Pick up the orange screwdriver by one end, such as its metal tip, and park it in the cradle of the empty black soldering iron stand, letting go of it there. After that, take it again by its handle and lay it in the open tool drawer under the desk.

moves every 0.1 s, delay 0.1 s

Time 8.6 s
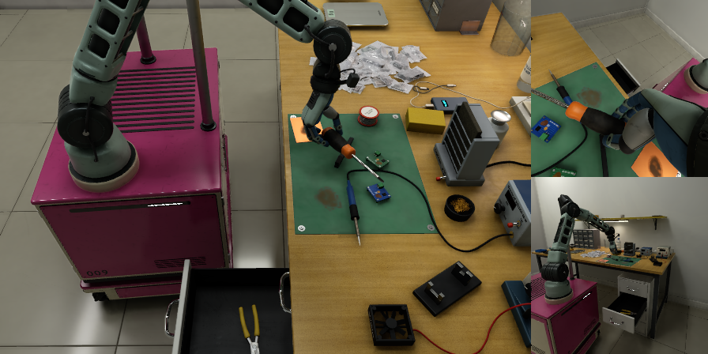C548 R533674437550586491419542458023t515516604i520553605m503552605r489552602l477549592e438582481

R511494474486488498500
R510495474487488499500
R510496473487487500500
R510496472487487501500
R511496473487488501500
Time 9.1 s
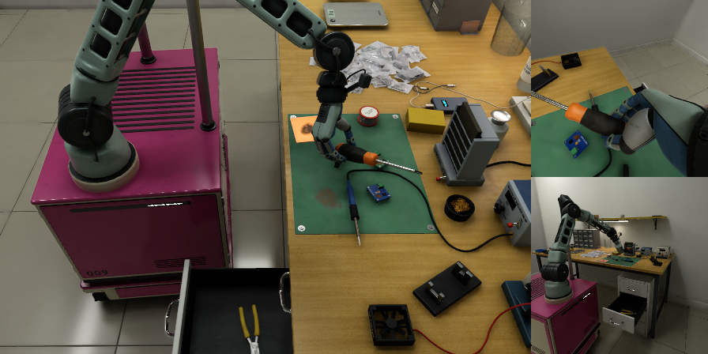C548 R540671422554582482434529431023t514516604i520552605m503553605r489553602l477549592e440584482

R511496473487488501500
R511495474487487502500
R510495473487487503500
R511496472486487503500
R511496472487488503500
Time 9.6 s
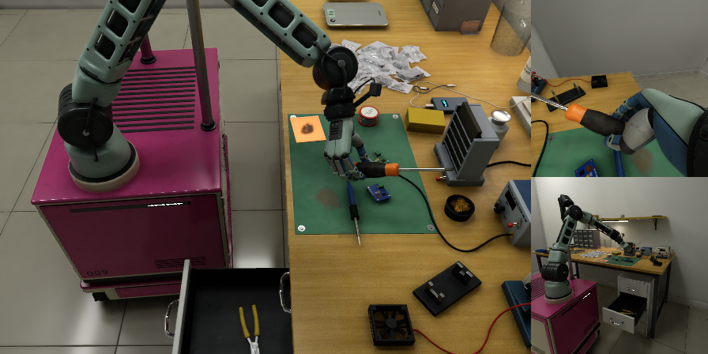C548 R547669406555580476452507413023t513516604i520552605m503553605r489553602l477549592e445587482

R511497473487488504500
R511497473487488505500
R511497473487488506500
R511498473488489506500
R510499473488489506500
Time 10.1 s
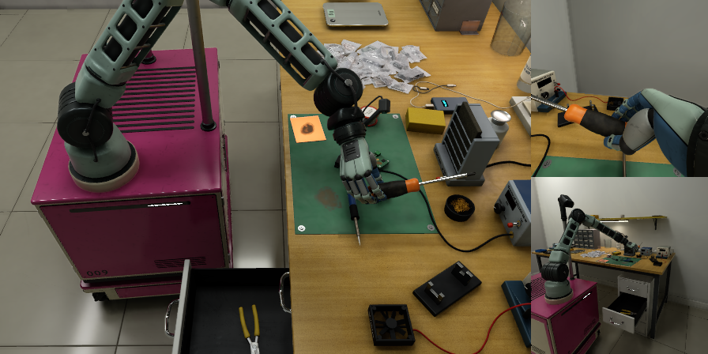C548 R553668391553579469474481405023t513516604i520552605m503553605r489553602l477549592e453593483

R510499473488488506500
R511499474488488507500
R511501474487489507500
R510502473487490507500
R510502473488490508500e534545517
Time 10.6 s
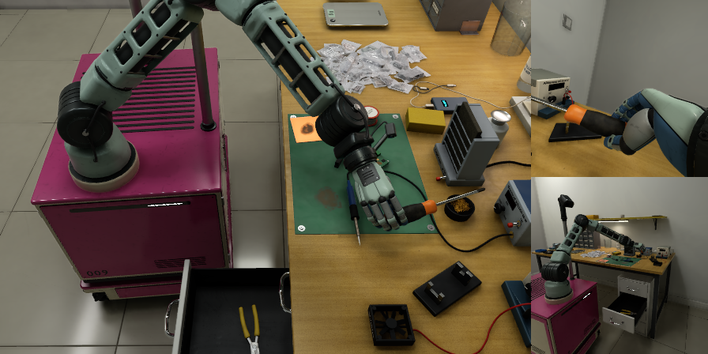C548 R560669376550578462499457410023t513516604i520552605m503553605r489553602l477549592e464603484

R510502473488490508500
R510503475488490508500e544577523
R510503476488490509500e540582513
R510502477488490508500e533577501
R510503477488491508500e526568490
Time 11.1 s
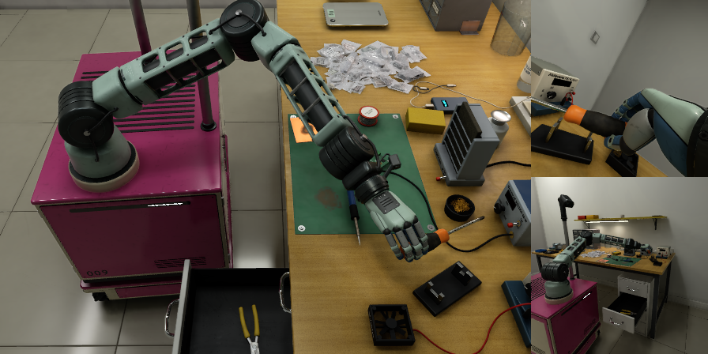C548 R566671361545577454525440424023t512516604i520552605m503553605r489553602l477549592e485637493

R509504476490493507500e519553481
R509505475493495505500e513539475
R508504478496497502500e508523476
R506503483498498501500
R503500491
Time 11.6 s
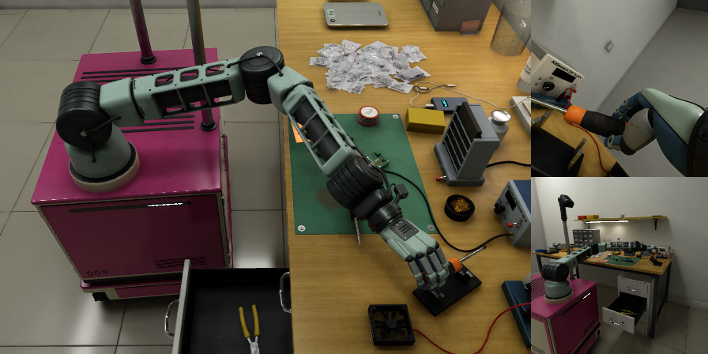C548 R571675349542575449539434436023t512516604i520552605m503553605r489553602l477549592e494662483

R500499497t502533489i497481492m501491496r501494498
hold
hold
hold
Ri500482493
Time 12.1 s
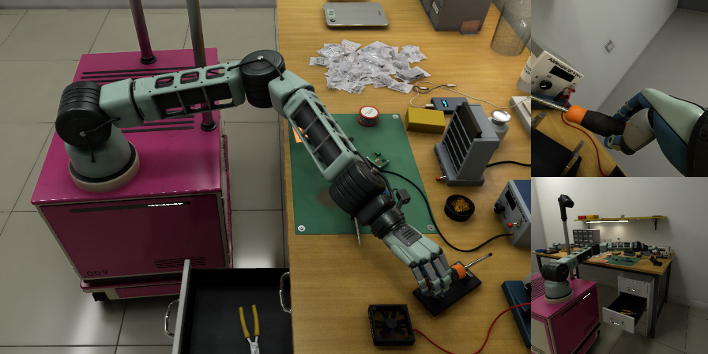C548 R572675347542575448539434436023t512516604i516552605m504552605r489553602l477549592e494663481

hold
hold
R500503503499500501500
R502508505498500502500
R502510504498500502500
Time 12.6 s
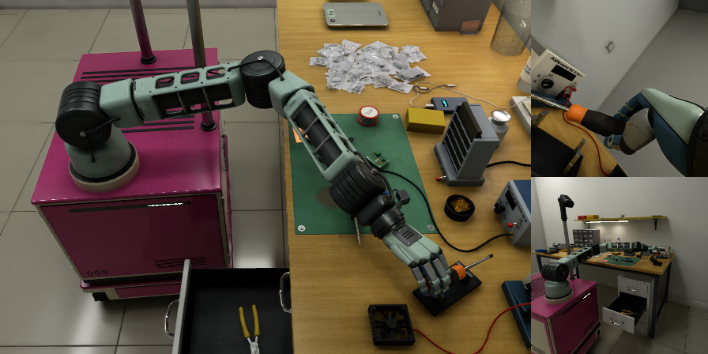C548 R572676348541575448540434437023t513516604i516553606m504552605r489553602l477549592e495663481

R501509502
R500508501500500501500
R499507501
R499505501
R499504501
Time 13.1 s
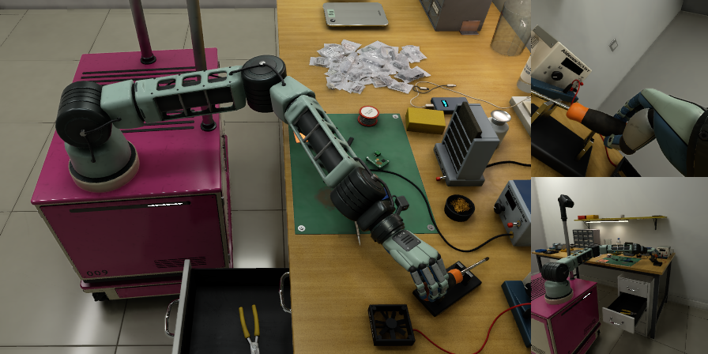C548 R573682348539575447541434437023t513516604i516553606m504552605r489553602l477549592e495667482

hold
hold
hold
Rt500525493i501485494m500495498r501495498
Rt500509499i500495499m500498500r500498500
Rt500499500i500501500m500501500r500501500l500501500
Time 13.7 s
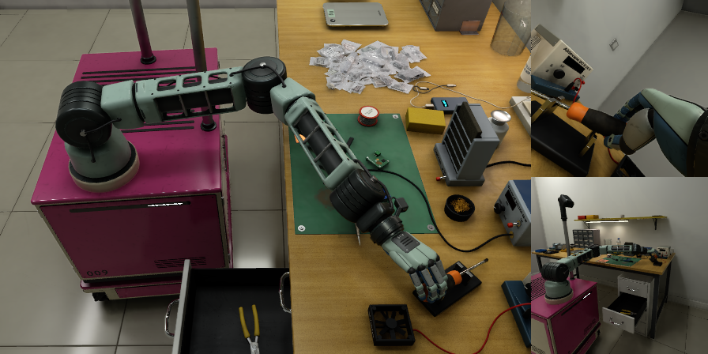C548 R573683348539575447541434437023t513516604i516553606m504552605r489553602l477549592e495668482

Rt500498500i499502500m500502500r500502500l500503500
Rt500498500i499503500m500503500r500504500l500504500
Rt500497500i499504500m500504500r500504500l500505500
Rt500493499i500514499m500512499r500510500l498517500
Rt500496500i502511500m500512500r500510500l499515500
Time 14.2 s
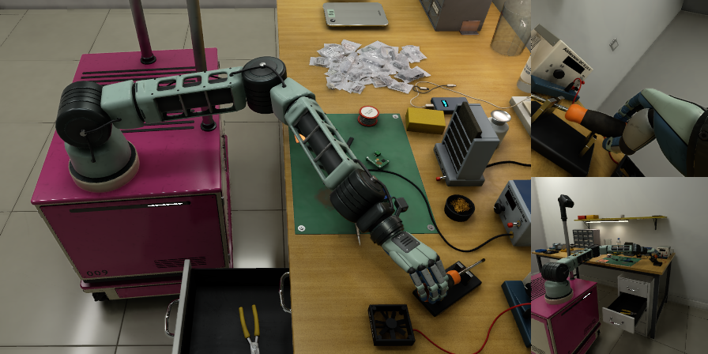C548 R573683348539575447541434437031t513513605i515557606m504556605r489557603l477553592e495668482

Rt500499500m500508500l500511500
Rt500503500i502501500l501504499
R499497501t500502500i501501500m500501500r500502500l501503500
R497492505e500502505
R495488510499500501500t500499500i500502500m500502500r500502500l500502500e499498510
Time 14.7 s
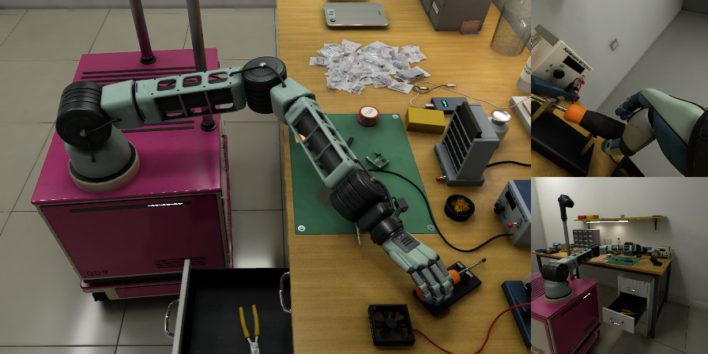C548 R573683348539575447541434437044t513510604i517567606m504567605r489567603l477569592e495668482

R499487515495499506500e497492513
R505489518492499511500i500502500m500502500r500502500l500502500e496488514
R510495519492500512500e496487512
R511499516493500511500t500498500i500502500m500502500r500502500l500502500
R511500513494500509500
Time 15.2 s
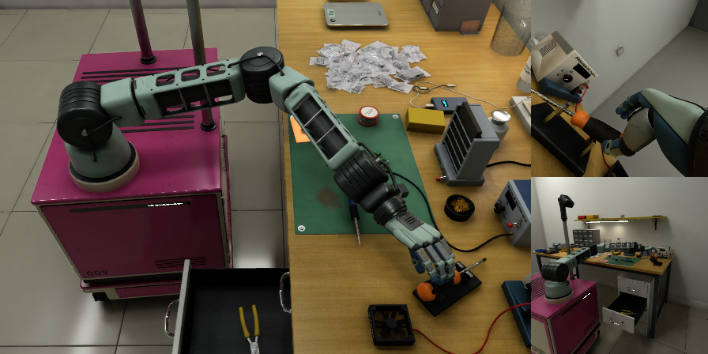C548 R574678356530574440550434444047t513510604i518570606m504569605r489570603l477572592e494664488

R509501510495500507500
R505500506
R501499502
hold
hold
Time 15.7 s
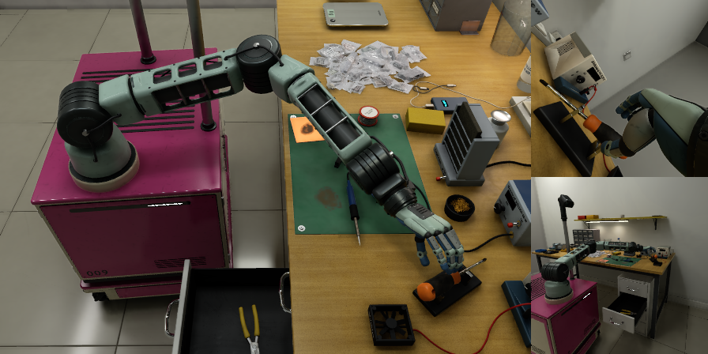C548 R578679360522572435557436449050t513508604i518571606m504570605r489571603l477573592e492658489

R500504496t500501500r500499500l500498500
R501510491t500507500i500497500m500499500r500497500l500497500
R502512489t500503500m500497500
R503511490t500507500m500498500r500496500l500497500
R502509491t501515498i500493499m500495500
